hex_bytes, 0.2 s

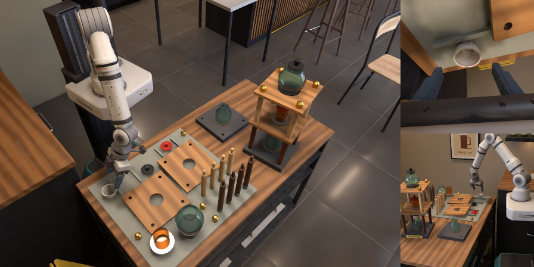R -330 977 658, -34 91 -21, 53 0 -85, 76. Camera 1082, 1 73 68, 100 -2 0

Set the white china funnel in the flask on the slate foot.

7F68019178008008004E3
